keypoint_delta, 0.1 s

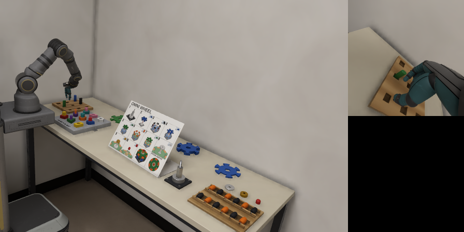R -676 682 2054, 0 100 0, -63 0 77, 22, tips 13 15 104, 13 63 105, 5 36 62. Base. Camera 1597, 4 33 94, 99 -13 0

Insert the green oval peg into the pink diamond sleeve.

R457505551505499504496499495t500500500m500500500 B500500500
